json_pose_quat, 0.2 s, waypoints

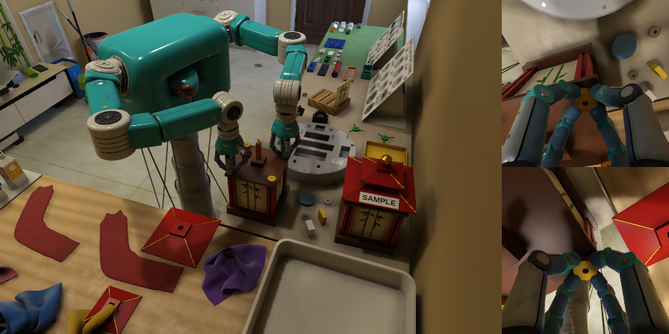R 429 -156 197, 0 0 -100, -85 -52 0, 18, tips 0 -16 122, 16 0 122, 0 16 122, -16 0 122. L 511 8 197, 0 0 -100, 68 73 0, 18, tips 0 16 122, 16 0 122, 0 -15 122, -15 0 122. Base. Camera 967 -697 872, -49 57 -66, 78 63 -2
{"right": {"position": [0.429, -0.156, 0.197], "rotation": [0.000, 0.871, -0.491, 0.002], "gripper": 0.018, "thumb": [0.000, -0.016, 0.122], "index": [0.016, 0.000, 0.122], "middle": [0.000, 0.016, 0.122], "ring": [-0.016, 0.000, 0.122]}, "left": {"position": [0.511, 0.008, 0.197], "rotation": [0.001, 0.368, 0.930, 0.001], "gripper": 0.018, "thumb": [0.000, 0.016, 0.122], "index": [0.016, 0.000, 0.122], "middle": [0.000, -0.015, 0.122], "ring": [-0.015, 0.000, 0.122]}, "base": [0.000, 0.000, 0.000]}

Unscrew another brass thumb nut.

{"right": {"position": [0.429, -0.156, 0.199], "rotation": [0.000, 0.962, -0.274, 0.001], "gripper": 0.003, "thumb": [0.000, -0.004, 0.115], "index": [-0.005, -0.001, 0.110], "middle": [0.000, -0.003, 0.111], "ring": [0.005, 0.000, 0.110]}, "left": {"position": [0.512, 0.008, 0.198], "rotation": [0.004, 0.123, 0.992, -0.001], "gripper": 0.004, "thumb": [0.000, 0.002, 0.115], "index": [-0.002, 0.000, 0.112], "middle": [0.000, 0.005, 0.110], "ring": [0.005, 0.000, 0.110]}, "base": [0.000, 0.000, 0.001]}
